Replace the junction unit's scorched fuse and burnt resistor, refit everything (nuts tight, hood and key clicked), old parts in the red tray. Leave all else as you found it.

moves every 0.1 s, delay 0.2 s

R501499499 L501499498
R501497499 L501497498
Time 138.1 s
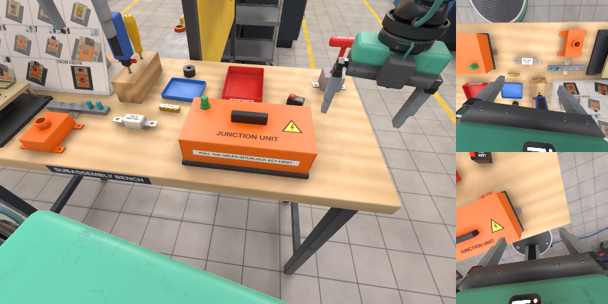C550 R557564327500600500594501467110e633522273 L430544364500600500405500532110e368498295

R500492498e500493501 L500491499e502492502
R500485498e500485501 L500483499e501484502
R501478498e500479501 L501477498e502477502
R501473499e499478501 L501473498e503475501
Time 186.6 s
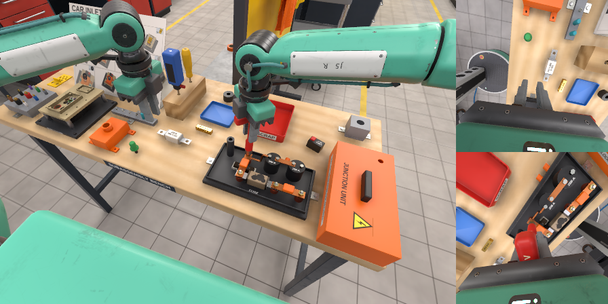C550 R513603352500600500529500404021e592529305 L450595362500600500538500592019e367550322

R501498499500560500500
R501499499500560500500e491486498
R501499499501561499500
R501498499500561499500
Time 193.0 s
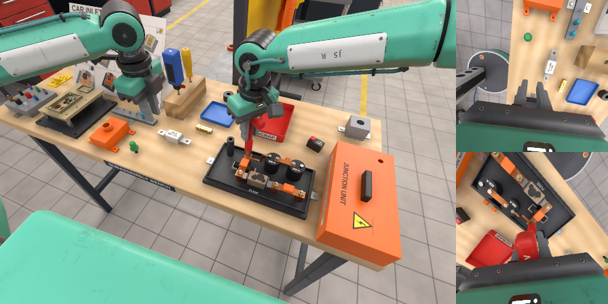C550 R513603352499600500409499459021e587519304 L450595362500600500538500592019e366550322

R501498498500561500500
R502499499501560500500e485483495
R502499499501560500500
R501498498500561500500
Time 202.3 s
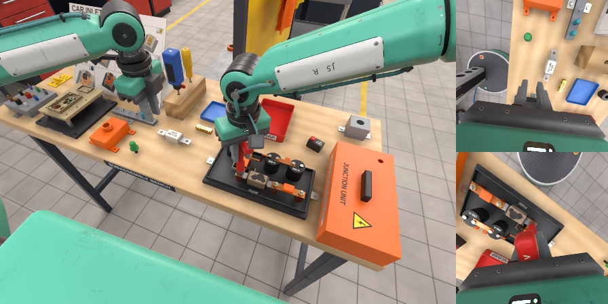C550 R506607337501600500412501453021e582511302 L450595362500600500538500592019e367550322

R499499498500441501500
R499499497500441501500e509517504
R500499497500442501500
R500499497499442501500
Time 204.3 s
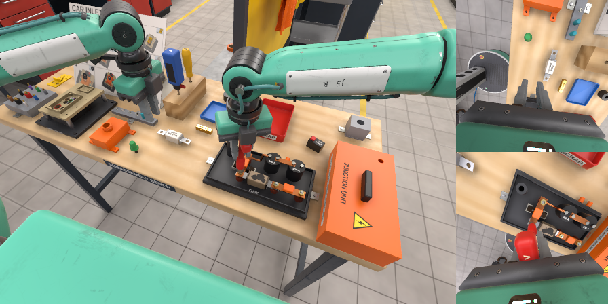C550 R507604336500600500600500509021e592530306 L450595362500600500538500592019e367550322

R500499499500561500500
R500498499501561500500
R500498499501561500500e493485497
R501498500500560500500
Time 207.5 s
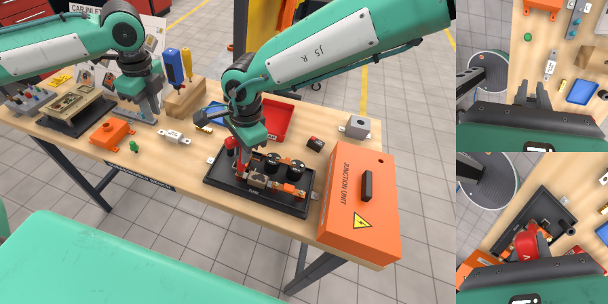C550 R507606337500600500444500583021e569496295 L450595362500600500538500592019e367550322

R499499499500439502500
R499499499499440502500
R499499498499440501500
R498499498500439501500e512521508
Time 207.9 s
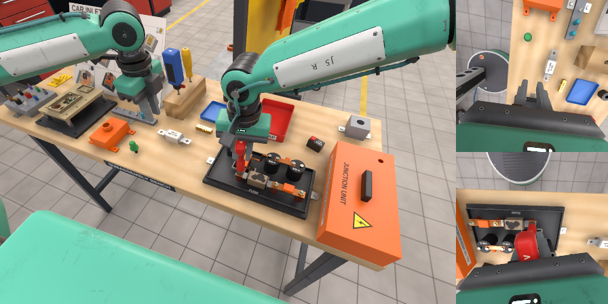C550 R507606337500600500400500508021e579506300 L450595362500600500538500592019e367550322

R499499498500439501500
R499499498500439502500
R499499498500439502500
R499499497500439501500e508518504
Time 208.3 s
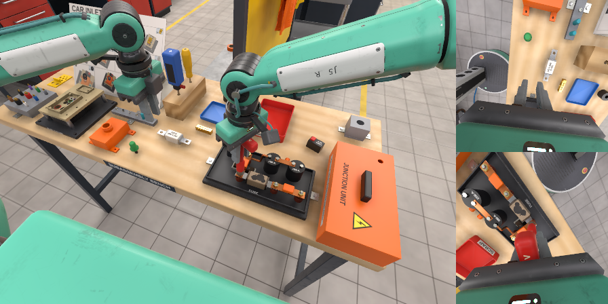C550 R506607337501600500439500421021e586517303 L450596362500600500538500592019e367550322

R500499497500439501500
R500498498499439501500
R500498498499440501500e506517504
R500499498500440501500
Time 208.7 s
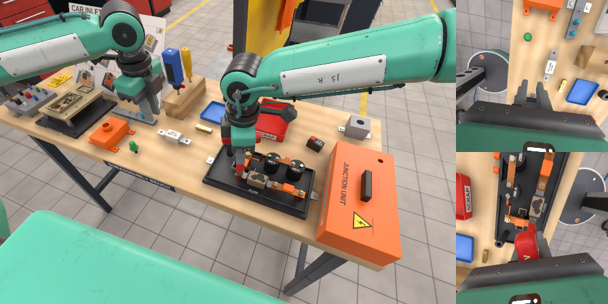C550 R506606337500600500513500401021e588522304 L450595362500600500538500592019e366550322

R500499498500439501500
R501499498500439501500e505513502
R501499499500439501500
R501499499500439501500
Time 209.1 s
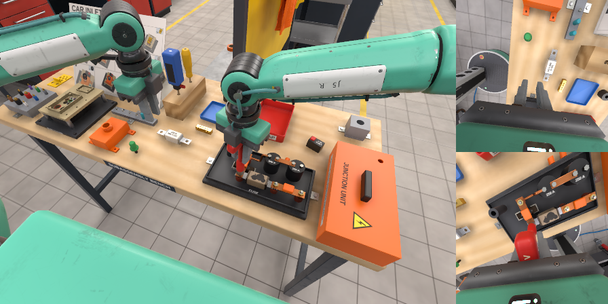C550 R506606337501600500585499447021e591529306 L450595362500600500538500592019e366550322

R500499499500439501500
R500498499500443501500
R500493499500464501500
R500489499500491501500
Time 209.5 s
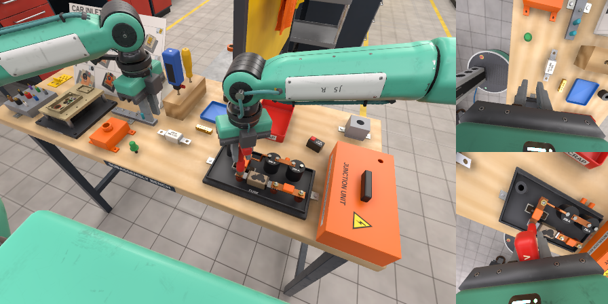C550 R507606336500600500594500533021e593534306 L450595362500600500538500592019e366550322

R500490499501523500500e499489498
R500495498500547500500e494487499
R500498498500558500500e494487499
R500499499500560500500
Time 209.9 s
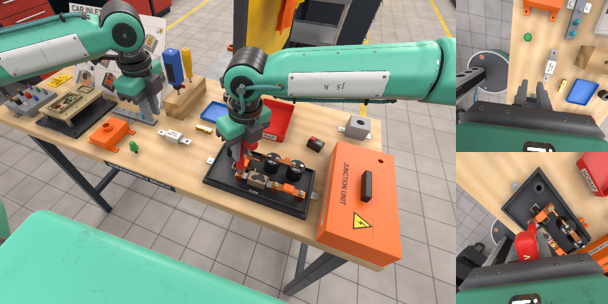C550 R507604337500600500587500549021e594533306 L450595362500600500538500592019e366550322

R500499499500561500500
R500499498500561500500e494487498
R500498498500561500500
R500498499500560500500
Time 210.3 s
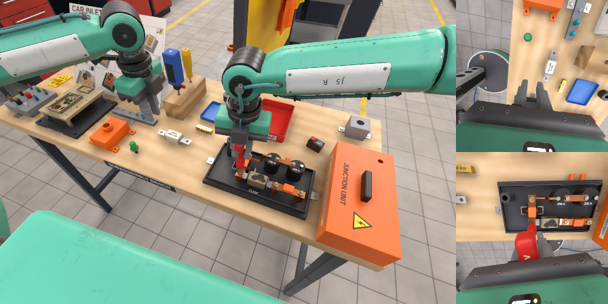C550 R507604337500600500594500465021e592528305 L450596362500600500538500592019e367550322

R500499500500560500500
R501499500500561500500e491484497
R501498499500561500500
R500498499501561499500
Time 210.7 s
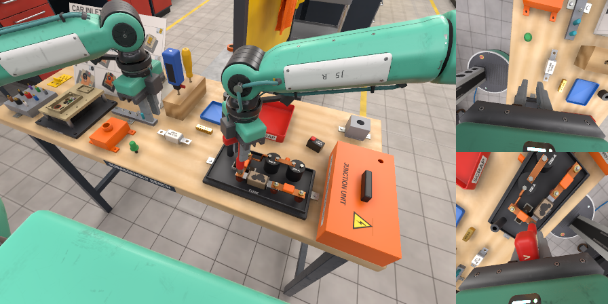C550 R506604337500600499533500405021e590522304 L450595362500600500538500592019e367550322

R500499499500561499500
R501498499500561500500e488481495
R502498500501561500500
R502498499501560499500
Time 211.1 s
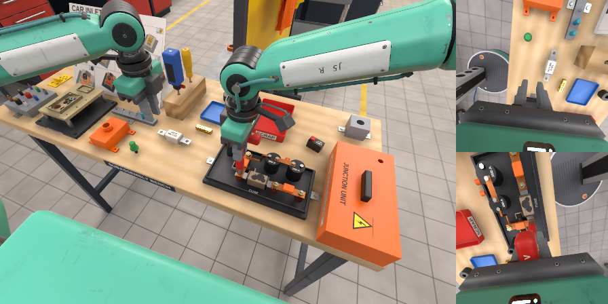C550 R506604337500600499447499415021e586515302 L450595362500600500538500592019e367550322

R502499498500560500500
R502499499500561500500e483480492
R502499499500561500500
R501498498500561499500
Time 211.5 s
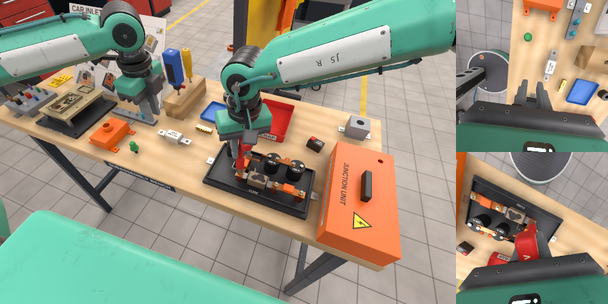C550 R507604337499600500400499499021e579504298 L450596362500600500538500592019e367550322

R502498497500561499500
R502498498500560499500
R502498498500560500500e472480488
R501499498500557500500
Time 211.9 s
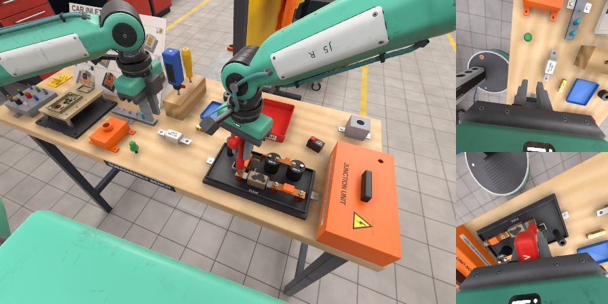C550 R507604337500600500429500570021e572496295 L450595362500600500538500592019e367550322

R501501498500536500500e483493495
R501503498500513500500e498504503
R502505499500502500500e505509507
R501506499e505510508
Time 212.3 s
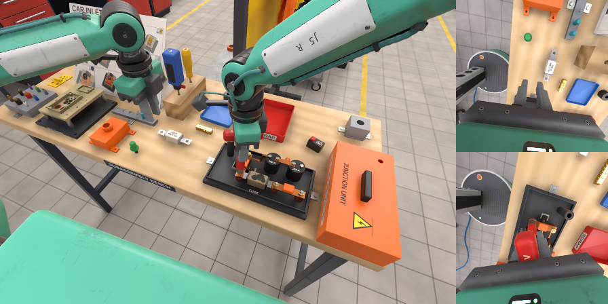C550 R507604337500600500495500600021e562489290 L450595362500600500538500592019e367550322

Re503507506
R500499498501500500500
R500498498
hold
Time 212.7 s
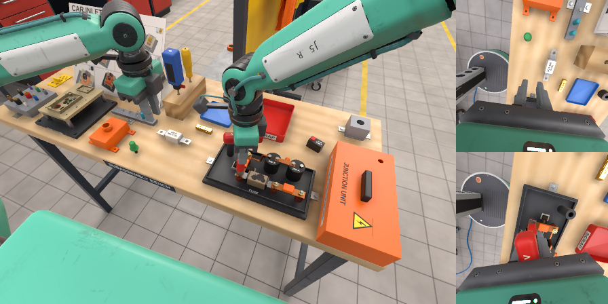C550 R507606337500600500497500600021e563492292 L450595362500600500538500592019e367550322

R501499499500496500500
R500499499500475501500
R500499500500453501500
R500499500499442501500
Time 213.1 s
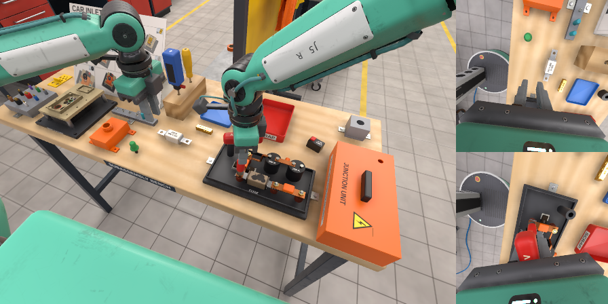C550 R507606337500600500491500600021e565493293 L450595362500600500538500592019e367550322

R500499500500439501500
R499499499500439501500
R499499499500439501500
R499499499500440501500
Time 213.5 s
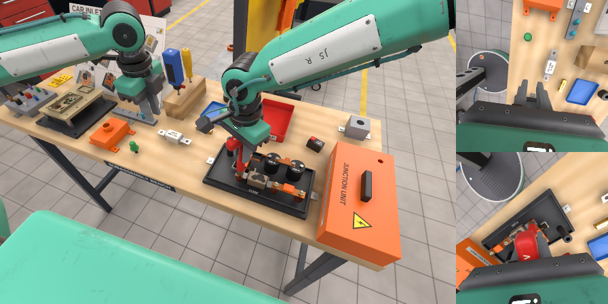C550 R507606337500600500420500559021e576502298 L450595362500600500538500592019e367550322

R499499498500440502500
R499499498500439502500
R499499498500439501500e512522507
R499499498500439501500
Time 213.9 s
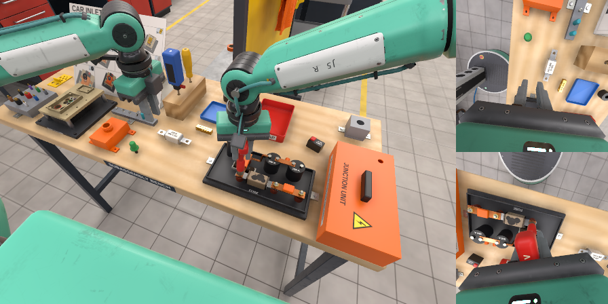C550 R507606337500600500401500487021e581509301 L450595362500600500538500592019e367550322

R499499498499439501500
R499499498499439501500e508520506
R500499498500440501500
R500499497500440502500
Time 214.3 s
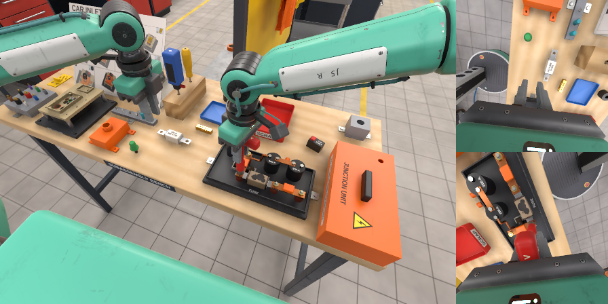C550 R506606337501600500449500414021e586518304 L450595362500600500538500592019e367550322

R500499498500439501500
R500499498500439501500e505515503
R500499498499439501500
R500498498500439501500
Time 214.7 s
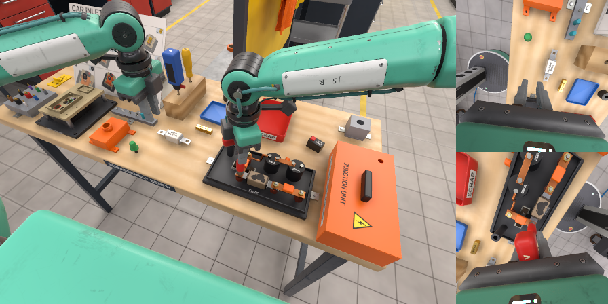C550 R506606337500600500534500406021e590525305 L450595362500600500538500592019e366550322

R501498498500439501500
R501498498500439501500e504512502
R501499499500439501500
R500499499500439500500
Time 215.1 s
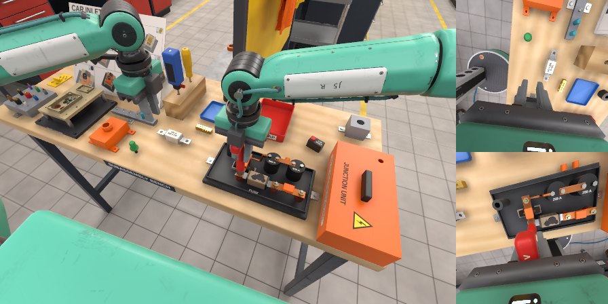C550 R507606336500600500595500467021e592530306 L450595362500600500538500592019e366550322

R500498499500443500500
R500493499500464501500
R500489499500491501500
R500490499501523501500e499490498
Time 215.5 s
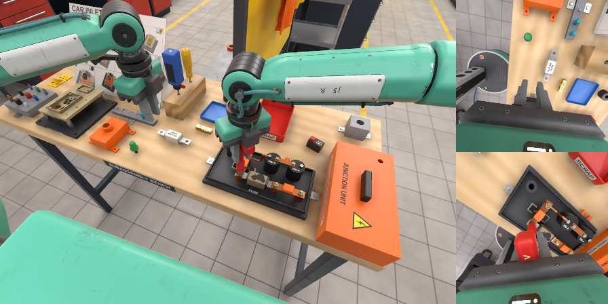C550 R507606336501600500586499551021e593535307 L450595362500600500538500592019e366550322

R500495498500547500500e497487498
R500498498500558500500e495488499
R500499499500560500500
R500499499500561500500
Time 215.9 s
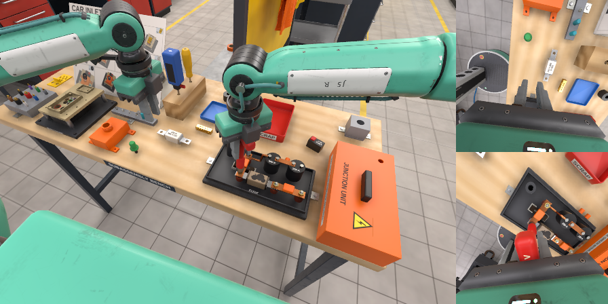C550 R507603336500600500595500530021e593532306 L450595362500600500538500592019e366550322

R500499498500561500500e495488498
R500498499500561500500
R500498499500560500500
R500498499500560500500e492485498
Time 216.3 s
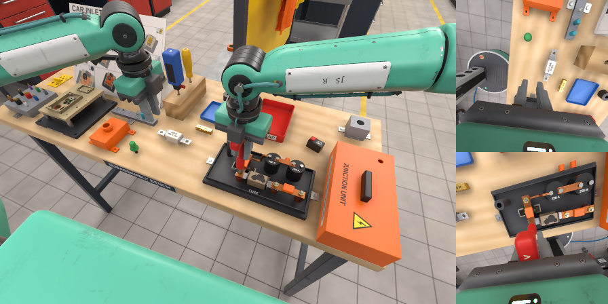C550 R506603337500600500584500445021e591527305 L450595362500600500538500592019e366550322

R500499499501561500500
R501499500501561500500
R501499499500561500500e491484496
R501498499500561500500
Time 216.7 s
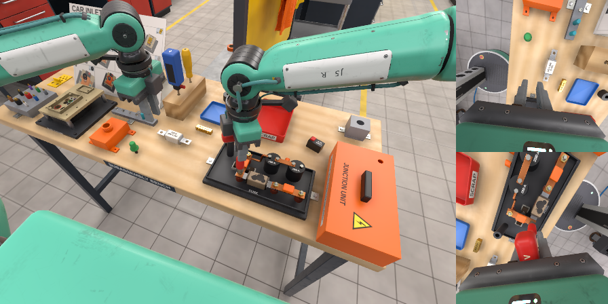C550 R506603337500600500511500401021e589521304 L450596362500600500538500592019e367550322

R501498499500561499500
R501498499500561500500e488482495
R502499500500560500500
R502498499500560499500
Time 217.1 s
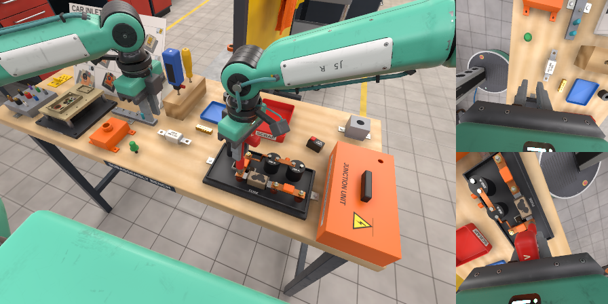C550 R506603337500600500429499429021e585513302 L450595362500600500538500592019e367550322

R502498499500561499500e482479492
R501498498501561500500
R501499498501561500500
R502498498500561500500
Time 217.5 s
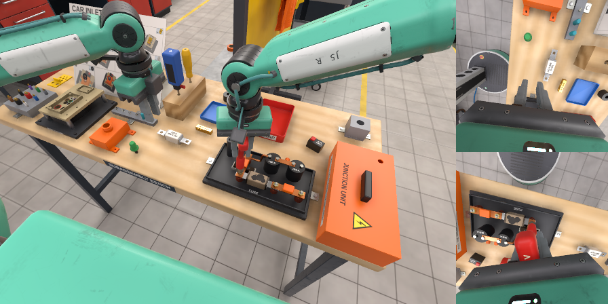C550 R507603337500600499401500510021e579504299 L450596362500600500538500592019e366550322

R502498498500560499500
R502498498500560499500
R501499498500557500500
R500501498500536500500
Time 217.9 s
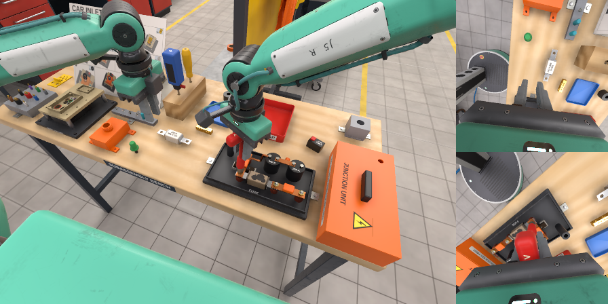C550 R507603337500600500445500584021e570495294 L450595362500600500538500592019e367550322

R501503498500513500500
R502505499500502500500
R501506499
hold
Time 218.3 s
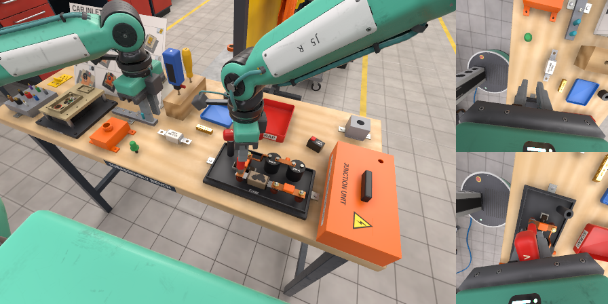C550 R507604337500600500497500600021e563490291 L450595362500600500538500592019e367550322

R500500498
hold
hold
R500499499500476501500e520516511
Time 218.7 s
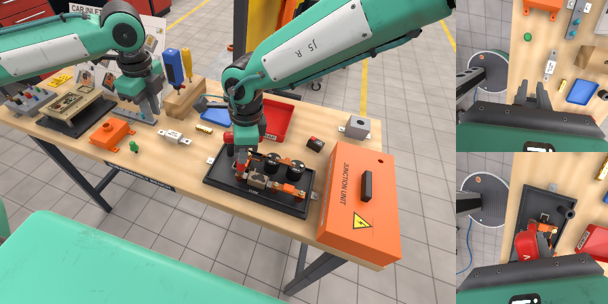C550 R507606337500600500497500600021e562491292 L450595362500600500538500592019e367550322

R500499499500451501500
R501499500500440501500
R500499500500439501500
R499499499500439501500
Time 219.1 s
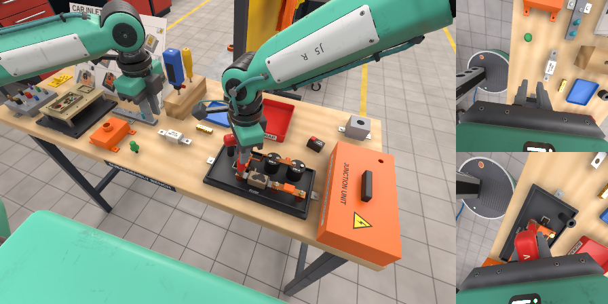C550 R507606337500600500464500593021e569495295 L450595362500600500538500592019e367550322

R499499499500439501500
R499499499500440501500
R499499499500440501500
R499499499500439502500
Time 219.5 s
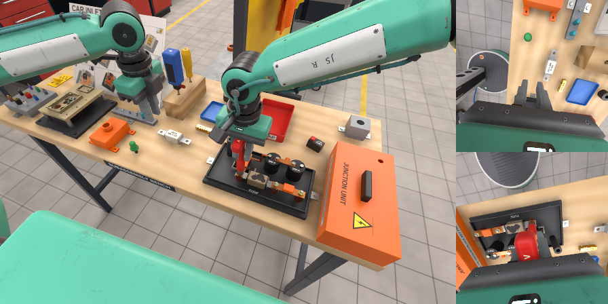C550 R507606337500600500405500530021e578505299 L450595362500600500538500592019e367550322

R499499498500439502500
R499499498500439501500e510520506
R499499498500439501500
R499499498499440501500
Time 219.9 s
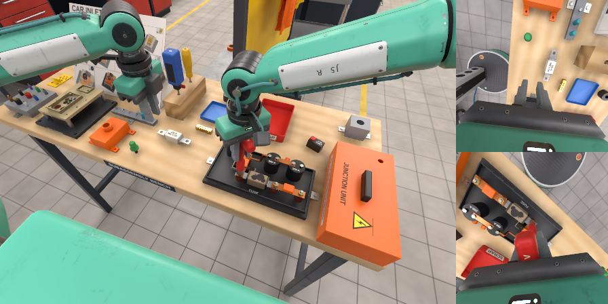C550 R507606337500600500417500445021e585515303 L450595362500600500538500592019e366550322

R500499498500440501500
R500499497500439501500e507516504
R500499497500439501500
R500499498499439501500
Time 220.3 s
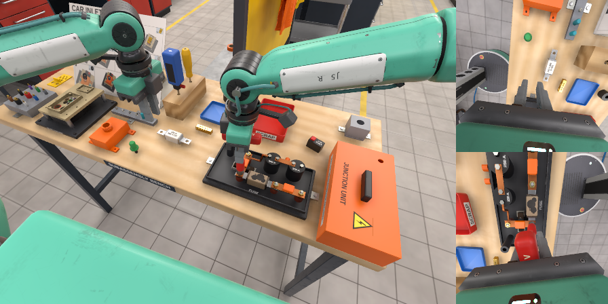C550 R506606337501600500490500401021e588522304 L450595362500600500538500592019e366550322

R500499498499439501500
R501499498499439501500e505514502
R501499498500439501500
R501498498500439501500
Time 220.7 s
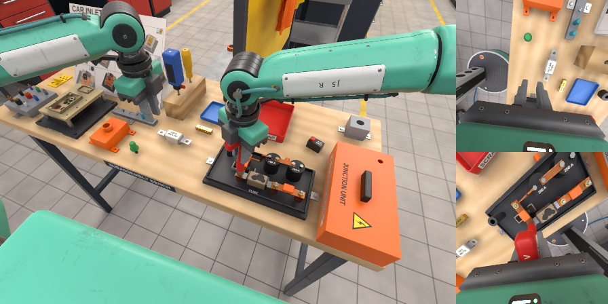C550 R506606337501600500571499430021e591529306 L450596362500600500538500592019e366550322

R501498499500439501500
R501499499500439501500e501511502
R500498499500444501500
R500493499500464500500
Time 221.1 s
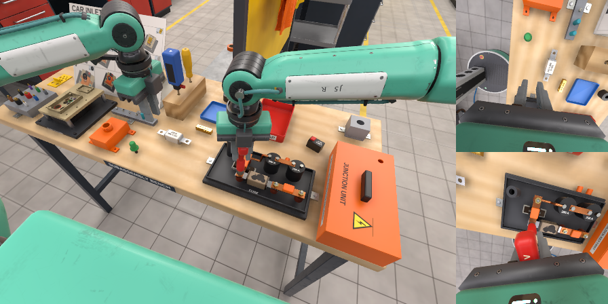C550 R507606336500600500599500511021e593534306 L450595362500600500538500592019e366550322

R500489499500490500500
R500490499501522501500
R500495498501547500500e497491499
R500498498500559500500e495488499
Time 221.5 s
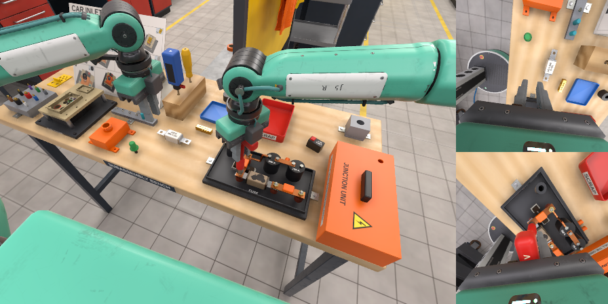C550 R507604337500600500580500560021e594535306 L450595362500600500538500592019e366550322

R500499498500561500500
R500499499500561500500
R500499499500561500500e495488498
R500498499500560500500
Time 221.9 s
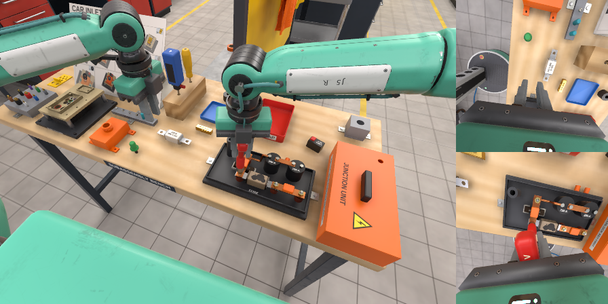C550 R507603337500600500599500487021e593530306 L450595362500600500538500592019e367550322

R500498499500560500500
R500499499501561500500e493486498
R500499499501561500500
R501498499500561500500e492484497
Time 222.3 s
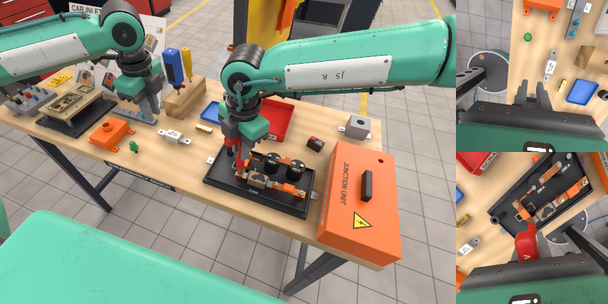C550 R506603337500600499553499415021e591525305 L450595362500600500538500592019e367550322

R501499499500561500500
R501498500501561500500
R501499499500560500500e489483495
R502498499500560500500
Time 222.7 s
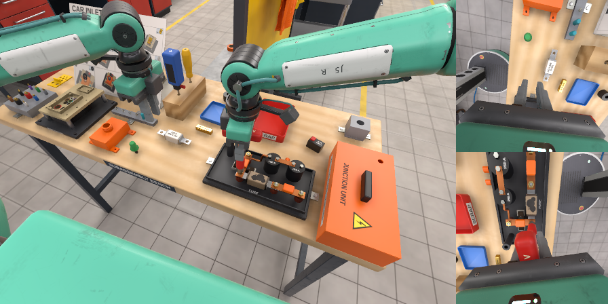C550 R506603337500600499456499410021e587516303 L450596362500600500538500592019e367550322

R501498499500561500500
R501498499500561499500
R502499499500561499500e483479493
R502498499500561499500
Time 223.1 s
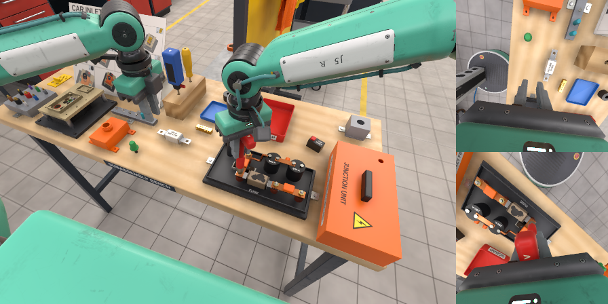C550 R506603337499600500406499466021e583509300 L450595362500600500538500592019e367550322

R502498498501561500500
R502498498501560500500
R502499497500560500500
R501499498500561499500e472480489
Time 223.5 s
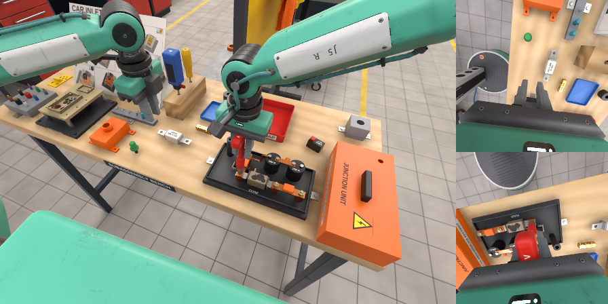C550 R507603337499600500415500552021e576500297 L450595362500600500538500592019e367550322

R501499498500557499500
R501500498500536500500
R501503498
R502505499500502500500
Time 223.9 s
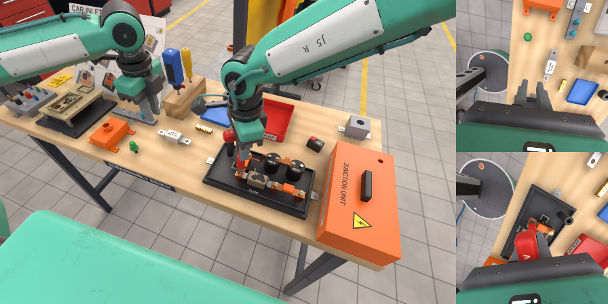C550 R507603337500600500485500599021e565491292 L450595362500600500538500592019e367550322

R502506499
hold
hold
hold
